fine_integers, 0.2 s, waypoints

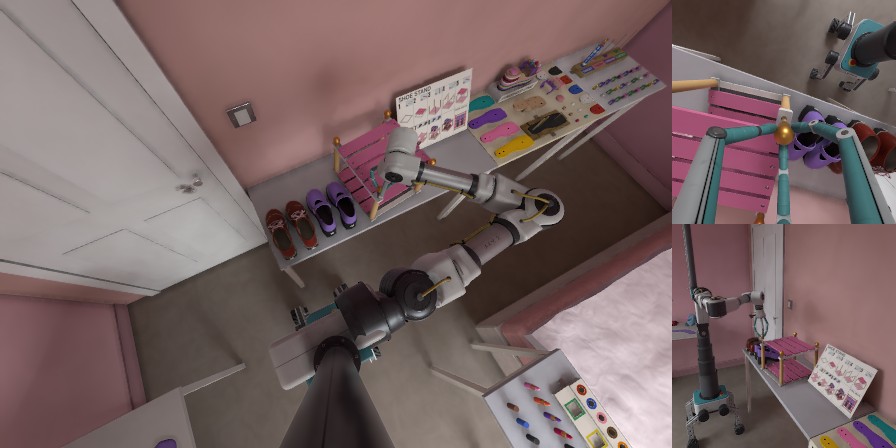R 388 -393 285, 9 0 -100, 18 98 2, 25, tips 0 -19 198, 16 9 199, -17 9 198. Base. Camera 31 -36 1167, 32 -15 -93, -44 -90 0
38803,-39272,28513,2757,30414,124,2514,0,-1881,19815,1624,936,19869,-1717,893,19848,0,0,0

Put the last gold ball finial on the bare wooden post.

38958,-39309,26875,2755,30408,127,1070,0,-803,19499,72,-3,19272,-271,52,19346,-1,7,-1
